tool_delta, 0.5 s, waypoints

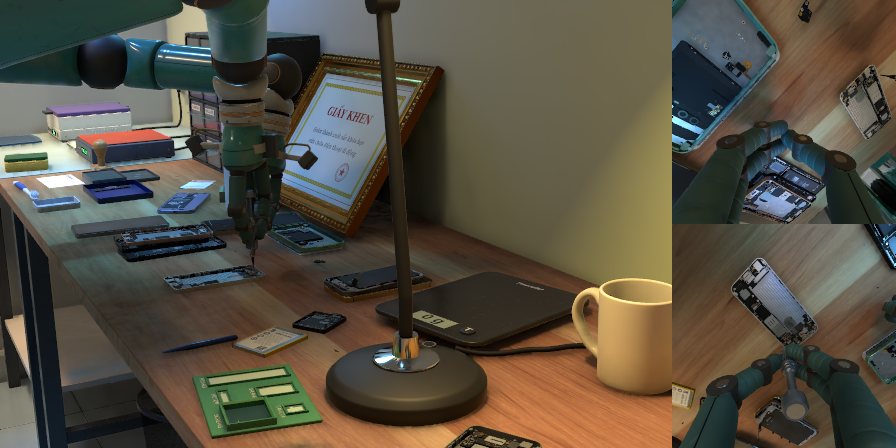R -127 318 1228, 1 100 0, 24 0 97, 4, tips 0 -10 145, 12 9 146, -12 13 146. L -137 353 1381, -20 95 -23, -34 -29 -90, 0, tips 0 6 145, 12 -4 146, -12 -3 146. Base. Camera 391, -1 25 97, 100 2 0

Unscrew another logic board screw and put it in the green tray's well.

R500502500499500566496t500516492i500493497m500483492 L500500500499500500500t500498499i500502499m500502500 B499500500
